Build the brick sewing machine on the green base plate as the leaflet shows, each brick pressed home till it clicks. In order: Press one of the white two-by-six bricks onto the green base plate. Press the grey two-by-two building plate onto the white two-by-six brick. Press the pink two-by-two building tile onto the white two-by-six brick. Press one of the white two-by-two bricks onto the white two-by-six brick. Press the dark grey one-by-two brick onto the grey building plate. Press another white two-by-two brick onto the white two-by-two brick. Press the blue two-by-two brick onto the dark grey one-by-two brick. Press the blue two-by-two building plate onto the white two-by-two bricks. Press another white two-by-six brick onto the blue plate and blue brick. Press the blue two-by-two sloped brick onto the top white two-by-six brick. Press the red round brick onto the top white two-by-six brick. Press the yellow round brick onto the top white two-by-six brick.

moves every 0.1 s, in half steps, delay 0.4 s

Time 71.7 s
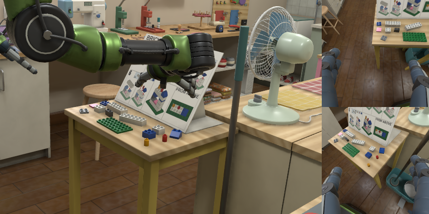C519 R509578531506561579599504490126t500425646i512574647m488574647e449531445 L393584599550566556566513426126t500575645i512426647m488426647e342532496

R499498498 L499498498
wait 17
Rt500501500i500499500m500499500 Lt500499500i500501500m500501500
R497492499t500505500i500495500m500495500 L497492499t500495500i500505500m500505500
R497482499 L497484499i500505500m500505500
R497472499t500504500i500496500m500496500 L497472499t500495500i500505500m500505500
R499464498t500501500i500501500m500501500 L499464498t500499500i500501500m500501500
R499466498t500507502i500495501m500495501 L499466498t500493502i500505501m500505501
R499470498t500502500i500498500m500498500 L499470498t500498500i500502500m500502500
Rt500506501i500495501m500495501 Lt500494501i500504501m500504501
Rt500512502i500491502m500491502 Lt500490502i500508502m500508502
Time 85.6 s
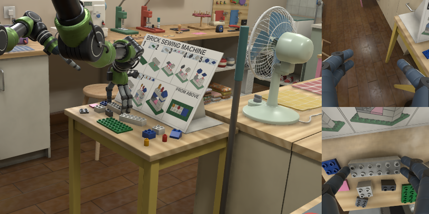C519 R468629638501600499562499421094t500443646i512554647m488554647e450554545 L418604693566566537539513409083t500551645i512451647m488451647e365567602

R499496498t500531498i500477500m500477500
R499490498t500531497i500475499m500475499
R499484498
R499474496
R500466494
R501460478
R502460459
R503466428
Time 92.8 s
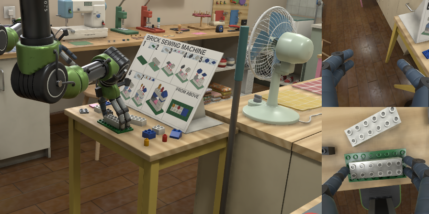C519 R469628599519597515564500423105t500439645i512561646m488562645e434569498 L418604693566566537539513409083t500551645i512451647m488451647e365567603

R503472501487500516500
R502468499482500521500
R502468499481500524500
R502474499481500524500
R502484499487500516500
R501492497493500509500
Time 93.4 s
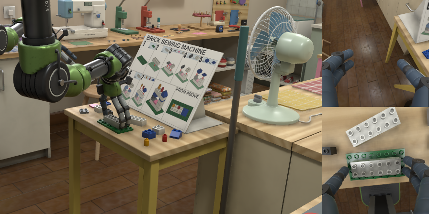C519 R470627599516598513564500423103t500440645i512559646m488559647e435569501 L418604693566566537539513409083t500551645i512451647m488451647e365567602

hold
Rt500504500i500495500m500497500
Rt500512500i500487500m500489500
Rt500512500m500489500
Rt500512499i500487498m500489500
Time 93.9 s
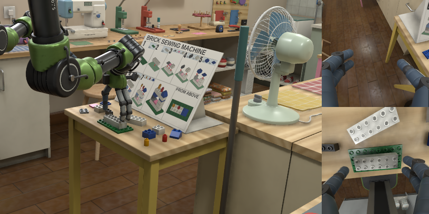C519 R470622599501600501564500423103t500440645i512559646m488559647e440568509 L418604693566566537539513409083t500551645i512451647m488451647e365567602

Rt500505500i500495500m500493498
Rt500505498i500495498m500495500
Rt500503500i500498500m500499500
Rt500506499i500495499m500498501
Rt500501499i500499500m500499499
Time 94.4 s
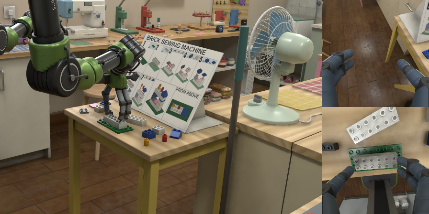C519 R470621599500600500564500423079t500452645i512547646m488548647e440568509 L418604693566566537539513409083t500551645i512451647m488451647e365567602

Rt500503500i500498500m500496500
Rt500505499i500496499m500494499
Rt500499499i500501499m500499498
Rm500501498
R499500498
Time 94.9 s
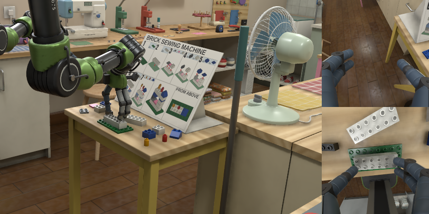C519 R470621599500600500564500423067t500458644i512541645m488543646e440568509 L418604693566566537539513409083t500551645i512451647m488451647e365567602

R499504498
R499506498
R499506498
R499504498
R499504498
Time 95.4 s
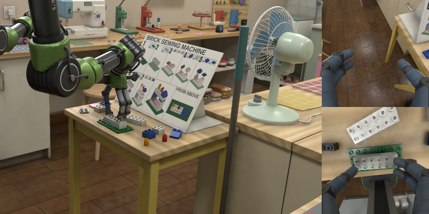C519 R470622599500600500564500423067t500457643i512541644m488542644e440568509 L418604693566566537539513409083t500551645i512451647m488451647e365567602

hold
hold
hold
R503502497
R503506497
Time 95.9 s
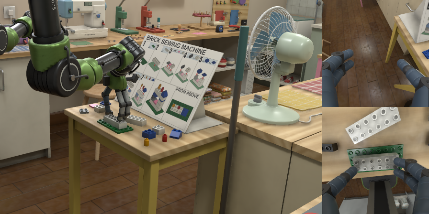C519 R470623599500600500564500423068t500457643i512542644m488542644e440568509 L418604693566566537539513409083t500551645i512451647m488451647e365567602

R503508497
R501510497
R500512496
R500516496
R500520496
R499522496i500501501
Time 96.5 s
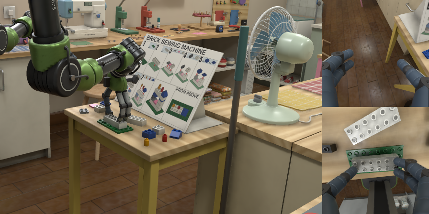C519 R470624599500600500564500423068t500457643i512541644m488542644e440568509 L418604693566566537539513409083t500551645i512451647m488451647e365567602

R498522494
R500526494
R500530494m500500502
R500532494
R500532494t500499500i500501502
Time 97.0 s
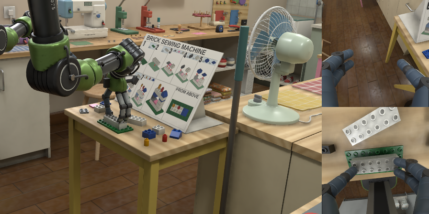C519 R470625599501600499563499423068t500457643i512542643m488542643e440568509 L418604693566566537539513409083t500551645i512451647m488451647e365567603

hold
Rm500499503
Ri500501503
hold
R499532492502498506500
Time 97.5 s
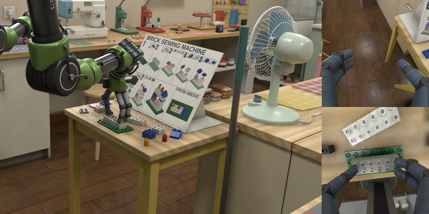C519 R470625599502600499563498423068t500457642i512542643m488543643e440568510 L418604693566565537539513409083t500551645i512451647m488451647e365567603

R499534492501498502500t500499501m500499503
R499534492498498501500m500499503
R499534492496498500500
R499536492493498498500i500501502
hold
Rt500498501m500498502
hold
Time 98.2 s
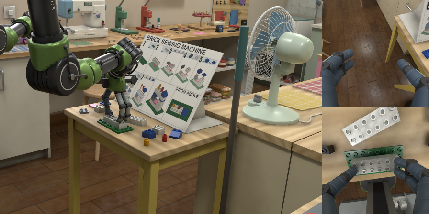C519 R470625599504600497563496423068t500457642i512542644m488543644e440568510 L418604693566565537539513409083t500551645i512451647m488451647e365567603

Ri500500501
Rt500497502
R501532491m500497501
R501518491
R502502493t500496502i500499500
R502494495i500500499m500497500
R500488496
R499488496t500498500m500501499
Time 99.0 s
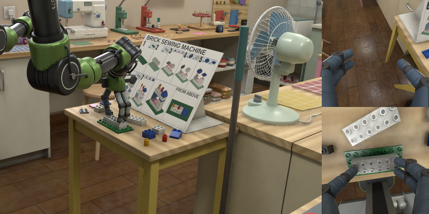C519 R470625599505600495563493423068t500458643i512542645m488543645e440568511 L418604693566565537539513409083t500551645i512451647m488451647e365567603

Rm500502499
Rt500502499
hold
Rt500502499
R500498500500502500500t500505495i500496495m500496495
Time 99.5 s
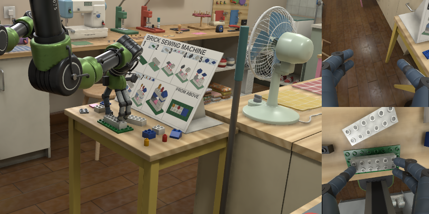C519 R470623599504600495564493423069t500454644i512542644m488540645e440568511 L418604693566566537538513409083t500551645i512451647m488451647e365567603

R489496510500504500500t500512486i500488486m500489486
R474492522502510499500t500512487m500489487
R455490540503516501500t500511491i500490491m500490491
R441488554503520501500t500500499i500501500m500501500
R432492564503524501500t500509496i500493498m500493498
R425502568503526501500t500503498i500498499m500498499
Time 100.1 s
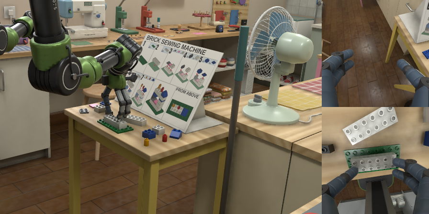C519 R470623599505600494563493423058t500461639i512536639m488536639e440568511 L418604693566566537539513409083t500551645i512451647m488451647e365567602

R422516571503528501500t500509496i500493497m500493497
R420528572505528502500t500501501i500499500m500498500
R423536569505526502500t500499502i500500501m500500501
R427538563505524502500t500497502
R441530554504520500500
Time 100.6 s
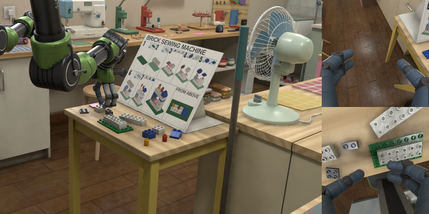C519 R458621611503600495551494414035t500474628i512526630m488526630e439567516 L418604693566566537539513409083t500551645i512451647m488451647e365567602

R453522541503516501500
R472512523
hold
hold
hold
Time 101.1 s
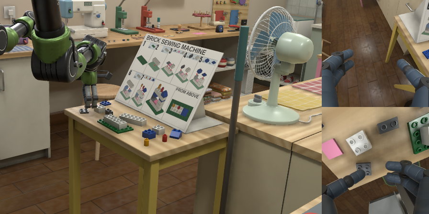C519 R442628626501600496534496406034t500474629i512525631m488525631e437564526 L418604693566566537539513409083t500551645i512451647m488451647e365567602

hold
hold
R499506498
R499512498
R499518498
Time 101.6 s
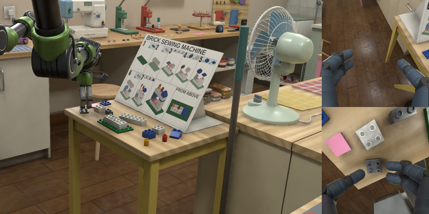C519 R439630630501600497530496405035t500474629i512525631m488525631e436563529 L418604693566566537539513409083t500551645i512451647m488451647e365567602

R501522497
R501520497
R501514497
R499506498
hold
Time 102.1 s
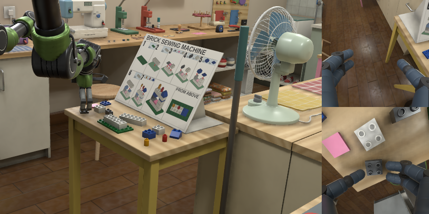C519 R438632630501600497530496405035t500474629i512525631m488525631e436563529 L418604693566566537539513409083t500551645i512451647m488451647e365567602

hold
Rt500504500i500496500m500496500
Rt500505500i500495500m500495500
Ri500495500m500495500
Rt500505500i500495500m500495500
Rt500503499i500498499m500498499
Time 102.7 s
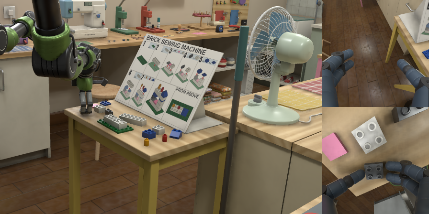C519 R439635630501600497530497405034t500474629i512525631m488525631e436563530 L418604693566566537539513409083t500551645i512451647m488451647e365567602

Rt500503498m500498498
Rt500504498i500496498m500496498
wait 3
R499498498
hold
R499496498
hold
R501496497502500499500
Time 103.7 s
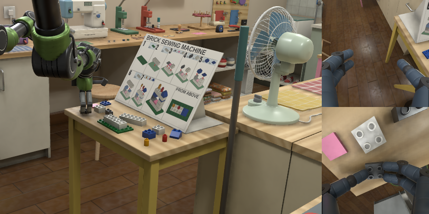C519 R439635630501600497530497405023t500480628i512520630m488520630e436563530 L418604693566566537539513409083t500551645i512451647m488451647e365567602

R504490494507500502500t500504499i500497499m500496499
R507484489515502505500t500504498i500496499
R511472483525502510500t500505498
R515462477532504512500t500506497i500495498m500495498
R517456472539506513500t500507497
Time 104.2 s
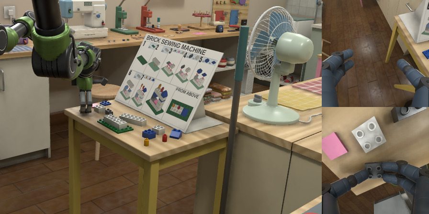C519 R439634630501600497530497405022t500481628i512519630m488519630e436563529 L418604693566566537539513409083t500551645i512451647m488451647e365567602

R516454468542508515500t500507496m500494498
R514462467543510514500t500508496i500494498
R513472465545514511500
R511486466542518510500t500509495i500493497m500493497
R512494464540522511500
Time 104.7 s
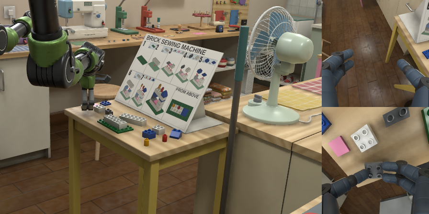C519 R441628627495599515528516405021t500481629i512519630m488519630e436567517 L418604693566566537538513409083t500551645i512451647m488451647e365567602

R510498464537528508500t500510494i500492496m500492496
R510500464532532507500
R508502465527536505500t500511494i500491496m500491496
R509500467523538504500
R507496474518532502500t500512493m500490495
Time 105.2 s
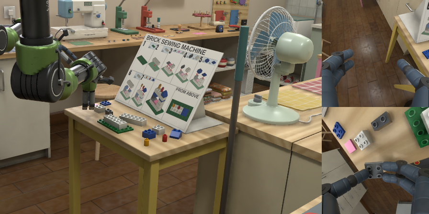C519 R443623621490590543517544412021t500481628i512519631m488519631e433569496 L418604693566566537539513409083t500551645i512451647m488451647e365567603

R506498481511526500500t500513493i500490495
R505504483503520501500
R504508482499518503500
R503502484499520503500t500514492i500489495m500488495
R506494483496528501500
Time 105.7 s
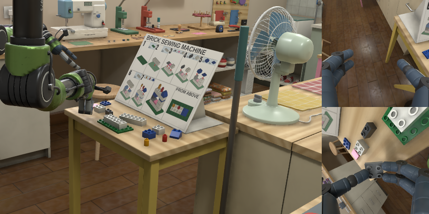C519 R445622615500578563494563422021t500481628i512519631m488519631e431568483 L418604693566566537539513409083t500551645i512451647m488451647e365567603

R509494479492534503500t500515491i500488494m500488494
R513498476487538505500
R514500476483538506500t500516490i500487494m500487493
R515498477477538508500
R518498480474536512500
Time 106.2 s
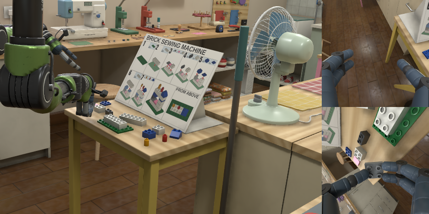C519 R447623611510576564480564426021t500481628i512519631m488519631e432568480 L418604693566566537539513409083t500551645i512451647m488451647e365567603

R520498484471534515500
R523498487469530516500
R526498488468528518500
R530496493468526518500
R535496496469526520500
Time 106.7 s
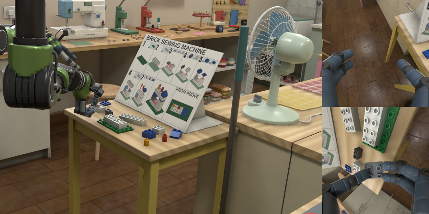C519 R450622607522584549456553428021t500481628i512519631m488519631e433568482 L418604693566566537539513409083t500551645i512451647m488451647e365567603

R536498500468524523500
R539504503468520524500
R541508506470516524500
R536514506475512520500
R530514506480510516500
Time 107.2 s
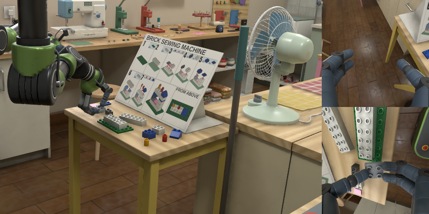C519 R456623604517595524435529430021t500481628i512519631m488519631e433569492 L418604693566566537539513409083t500551645i512451647m488451647e365567603

hold
hold
hold
hold
hold
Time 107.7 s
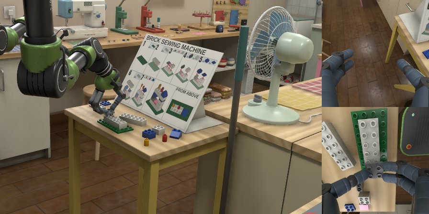C519 R464625605503600503424504435021t500481628i512519631m488519631e435569506 L418604693566566537539513409083t500551645i512451647m488451647e365567602

hold
R501500497
hold
R501502497
R499504498
R499504498
R499504498
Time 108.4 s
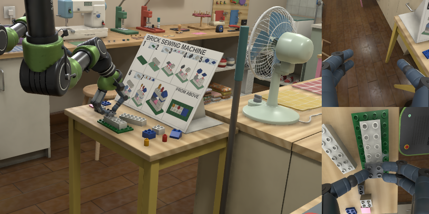C519 R465626605501600501423501436021t500481628i512519631m488519631e435569508 L418604693566566537539513409083t500551645i512451647m488451647e365567602

R501504497
R500506496
R500506496
R499508496
R499512496
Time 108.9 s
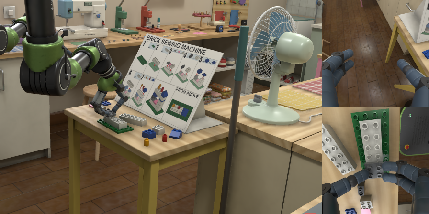C519 R465627605501600501423501436021t500481628i512519631m488519631e435568508 L418604693566566537539513409083t500551645i512451647m488451647e365567602

R499514496
R499516496
R500520494
R500522494
R500524494
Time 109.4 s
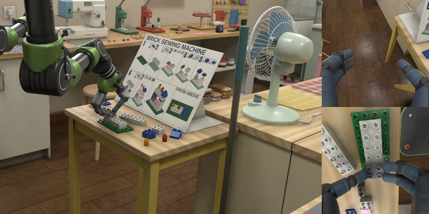C519 R465627605501600501423502436021t500481628i512519630m488519630e435568508 L418604693566566537539513409083t500551645i512451647m488451647e365567602

hold
R498524494
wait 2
R498512494
R499500496
R500494496
R499490498
R499490496
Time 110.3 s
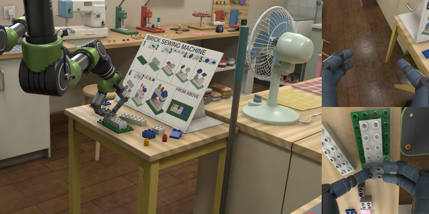C519 R465627605502600502423502436022t500481627i512519629m488519629e435568508 L418604693566566537539513409083t500551645i512451647m488451647e365567603

R499492496
hold
hold
hold
R499500498501500502500
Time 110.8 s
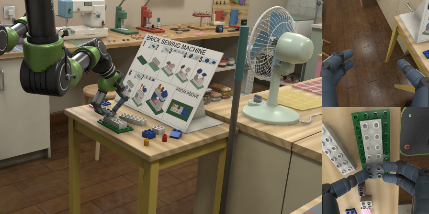C519 R465626605501600501423501436021t500481628i512519630m488519630e435569508 L418604693566566537539513409083t500551645i512451647m488451647e365567603

R499502498
R501504497
R501506497
R499506498
R499506498
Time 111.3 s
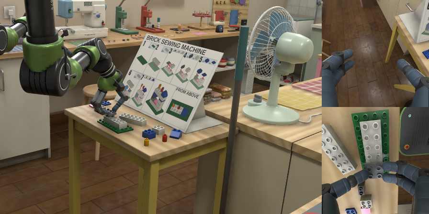C519 R465626605501600501423501436021t500481628i512519630m488519630e435569508 L418604693566566537539513409083t500551645i512451647m488451647e365567602

R499506498
R499508496
R499510496
R499514496
R499516496
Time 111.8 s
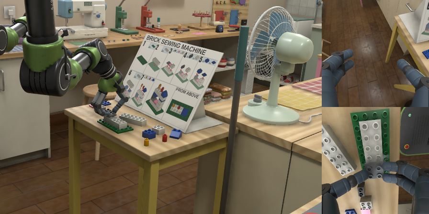C519 R465627605500600501423501436021t500481628i512519630m488519630e435568508 L418604693566566537539513409083t500551645i512451647m488451647e365567602

R499518496
R500516496
R500518494
hold
hold
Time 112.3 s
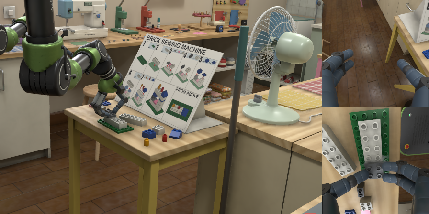C519 R465628605500600501423501436021t500481628i512519630m488519630e435568508 L418604693566566537539513409083t500551645i512451647m488451647e365567603

R499512496
R499506496t500512494i500490496m500490496
R499502496t500504498i500496499m500496499
R499500496t500499500i500501500m500501500
Rt500498500i500502500m500502500
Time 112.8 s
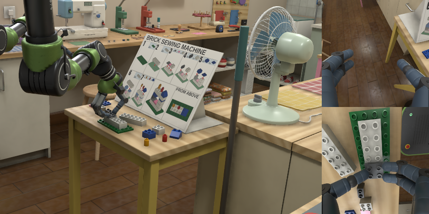C519 R465628605501600502423502436021t500481628i512519630m488519630e435568508 L418604693566566537539513409083t500551645i512451647m488451647e365567603

Rt500496500i500504500m500504500
Rt500495500i500505500m500505500
hold
R501498497t500497500
Rt500500501i500500501m500500501
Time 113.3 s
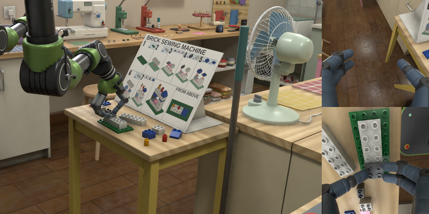C519 R465628605500600501423501436023t500480627i512520630m488520630e435569508 L418604693566566537539513409083t500551645i512451647m488451647e365567603

R501492497t500500501
R498484501t500498502i500500501m500500501
R492476514t500500501
R484470532t500500501
R471470555499502503500
R464474575
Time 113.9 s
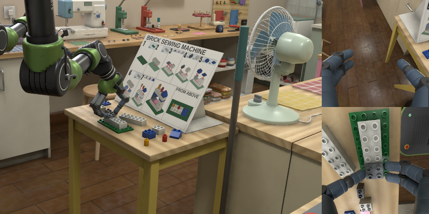C519 R465628605500600501423501436032t500476628i512524631m488524631e435569508 L418604693566566537539513409083t500551645i512451647m488451647e365567602

R457484591497504503500
R453494598
R450504602
R449514600498502501500
R451526597
